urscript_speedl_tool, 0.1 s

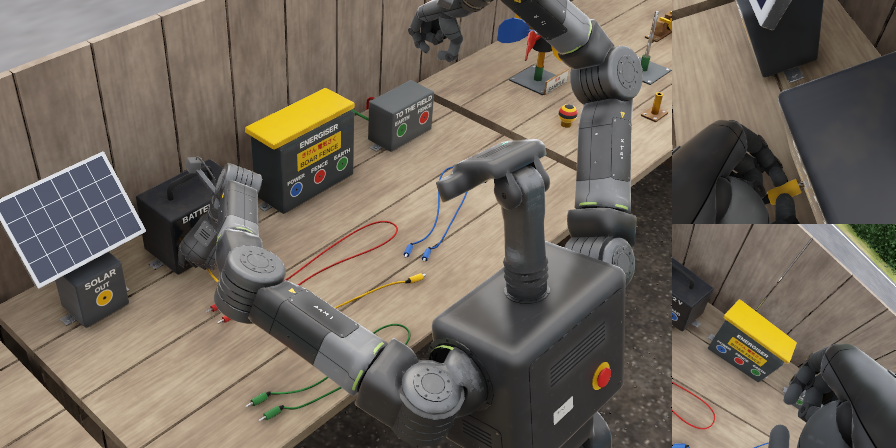R 175 785 1454, 0 100 0, -69 0 72, 10, tips 18 29 107, 18 65 108, 6 43 74, -10 40 66, -22 39 59. L -270 1195 1392, -6 86 50, 66 -34 67, 0, tips 17 -35 106, 18 -56 108, 7 -45 64, -10 -43 56, -22 -41 51. Base. Camera 1236, 0 63 78, 100 0 0

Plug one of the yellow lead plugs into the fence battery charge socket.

speedl(in_tool([0.000, 0.000, 0.000, 0.00, 0.00, 0.00]), a=5) # right
rq_move(227) # right
set_thumb([0.000, 0.000, 0.000]) # right
set_index([0.000, 0.000, 0.000]) # right
set_middle([0.000, 0.000, 0.000]) # right
set_ring([0.000, 0.000, 0.000]) # right
set_little([0.000, 0.000, 0.000]) # right
speedl(in_tool([0.023, 0.001, 0.013, 0.01, 0.05, -0.08]), a=5) # left
rq_move(254) # left
set_thumb([-0.002, 0.005, -0.009]) # left
set_index([0.000, 0.000, 0.000]) # left
set_middle([0.000, 0.000, 0.000]) # left
set_ring([0.000, 0.000, 0.000]) # left
set_little([0.000, 0.000, 0.000]) # left
set_base([0.000, 0.000, 0.00])
